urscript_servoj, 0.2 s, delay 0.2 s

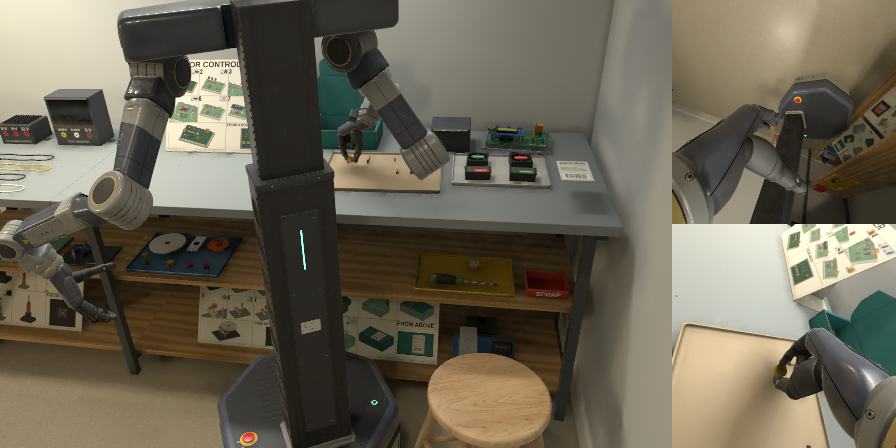R joints -43 -38 60 121 56 -69 -41, 308 -273 842, 0 0 -100, 85 53 0, 6, tips 15 32 124, 15 63 125, 7 44 66, -10 40 59, -21 40 53. L joints -36 -52 76 69 67 -100 56, 25 426 748, 26 -89 -38, 48 -23 85, 96, tips 15 12 123, 21 -106 124, 4 -106 125, -13 -107 122, -28 -104 102. Torso joints 599. Base. Camera -1228 220 1545, 83 -24 -50, -30 -95 -6
servoj([-0.7433, -0.6659, 1.0437, 2.1130, 0.9798, -1.2069, -0.7122]) # right
rq_move(239) # right
set_thumb([0.015, 0.032, 0.124]) # right
set_index([0.015, 0.063, 0.125]) # right
set_middle([0.007, 0.044, 0.066]) # right
set_ring([-0.010, 0.040, 0.059]) # right
set_little([-0.021, 0.040, 0.053]) # right
servoj([-0.6225, -0.9097, 1.3265, 1.1999, 1.1770, -1.7466, 0.9807]) # left
rq_move(0) # left
set_thumb([0.015, 0.012, 0.123]) # left
set_index([0.021, -0.106, 0.124]) # left
set_middle([0.004, -0.106, 0.125]) # left
set_ring([-0.013, -0.107, 0.122]) # left
set_little([-0.028, -0.104, 0.102]) # left
set_torso([0.599])
set_base([0.000, 0.000, 0.0000])

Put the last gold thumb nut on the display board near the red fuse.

servoj([-0.7015, -0.7334, 1.3239, 2.2302, 1.1637, -1.3943, -0.6699]) # right
rq_move(255) # right
set_thumb([0.016, 0.043, 0.121]) # right
set_index([0.017, 0.053, 0.122]) # right
set_middle([0.007, 0.045, 0.063]) # right
set_ring([-0.010, 0.041, 0.057]) # right
set_little([-0.021, 0.041, 0.052]) # right
set_base([0.000, 0.000, -0.0002])
